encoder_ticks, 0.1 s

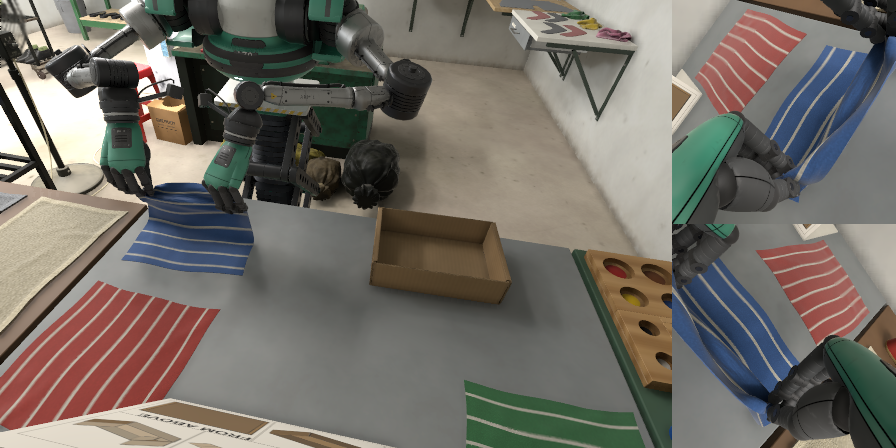R joints 65 39 -58 108 52 -85 35, 510 -90 897, -16 -8 -98, 92 36 -18, 0, tips 15 38 126, 21 52 126, 5 49 127, -13 47 122, -28 49 109. L joints 77 44 -75 111 56 -75 46, 500 85 881, -15 6 -99, -93 34 16, 0, tips 15 -39 126, 21 -53 126, 3 -51 127, -13 -47 122, -27 -49 109. Torso joints 228. Base. Camera 1071 385 1357, -76 -10 -65, -18 98 5
2788,2490,1392,3279,2636,1080,2452,0,15,38,126,21,52,126,5,49,127,-13,47,122,-28,49,109,2925,2550,1193,3305,2690,1191,2567,0,15,-39,126,21,-53,126,3,-51,127,-13,-47,122,-27,-49,109,228,0,0,2048

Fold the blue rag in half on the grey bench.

2810,2445,1382,3194,2649,1068,2421,0,17,58,118,20,40,122,4,42,123,-13,47,122,-28,49,109,2932,2524,1193,3237,2728,1183,2514,0,17,-59,119,21,-42,122,4,-44,123,-13,-47,122,-27,-50,109,228,0,0,2048
